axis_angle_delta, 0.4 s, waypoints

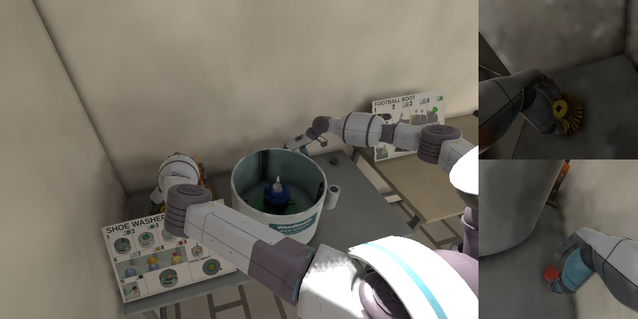R 903 -46 77, 1 -1 -100, 39 92 0, 55, tips 21 20 153, 33 95 155, 9 96 154. L 810 622 45, -1 0 -100, 45 -89 -1, 57, tips 22 -19 153, 34 -97 155, 9 -97 154. Base. Camera -14 474 1021, 72 -18 -67, -27 -96 -3

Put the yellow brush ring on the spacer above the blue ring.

right position: 0.0 0.0 0.0; gripper: 5.5; thumb: 0.0 0.0 0.0; index: 0.0 0.0 0.0; middle: 0.0 0.0 0.0
left position: 0.0 0.0 0.0; gripper: 4.3; thumb: 0.0 -0.7 0.0; index: 0.0 0.8 0.0; middle: 0.0 0.8 0.0
base: 0.0 0.0 0.0
